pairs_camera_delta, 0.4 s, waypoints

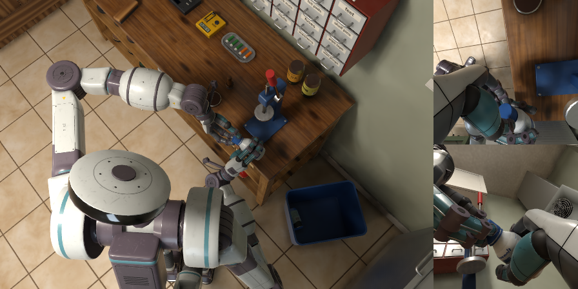R 149 -11 1484, 64 -77 -1, 17 15 -98, 31, tips 22 30 153, 30 83 154, 6 81 154. L 68 -29 1467, 83 52 22, 39 -25 -88, 27, tips 22 -33 153, 30 -82 154, 6 -80 154. Camera 2307, -6 -33 -94

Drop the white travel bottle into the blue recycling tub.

R: rotation rx=+0.1 ry=-0.1 rz=+0.0 grip=-7 thumb thumb_x=-1 thumb_y=+2 thumb_z=+0 index index_x=+0 index_y=-1 index_z=+0 middle middle_x=+0 middle_y=-8 middle_z=+0 | L: position x=+0 y=+0 z=+0 grip=-15 thumb thumb_x=+2 thumb_y=-25 thumb_z=-7 index index_x=-1 index_y=+16 index_z=-5 middle middle_x=+0 middle_y=+10 middle_z=-4
